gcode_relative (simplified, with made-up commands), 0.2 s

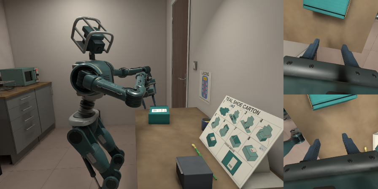R 410 -53 167, 25 2 -97, 96 -9 25, 60. L 436 315 178, 20 -8 -98, -98 7 -20, 60. Base. Camera 381 -1208 507, -2 98 -22, 100 1 -3

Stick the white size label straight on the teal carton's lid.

M2
